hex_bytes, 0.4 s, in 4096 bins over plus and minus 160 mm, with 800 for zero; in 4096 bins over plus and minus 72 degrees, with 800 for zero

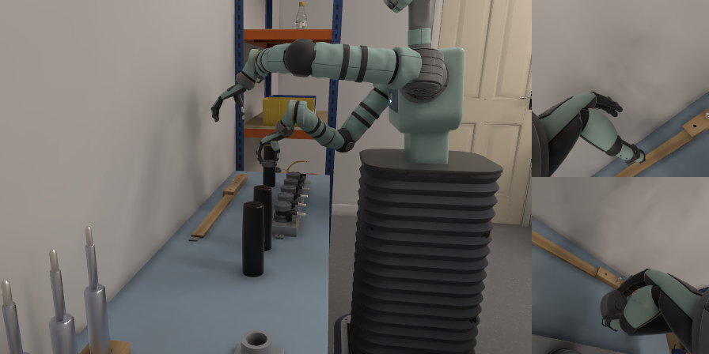R 13 316 1429, 0 100 -1, -88 0 47, 41, tips 13 14 104, 17 67 105, 3 68 105. L -117 159 1370, 0 100 0, 100 0 -3, 70, tips 13 2 105, 18 -80 105, 4 -81 106. Base. Camera 451, 0 25 97, 100 -1 0

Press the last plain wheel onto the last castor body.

4867BA5377F880268AABE7FD7E481680881180B8008008007FA7FF7FA800800800219800800800800800800800800800800800800
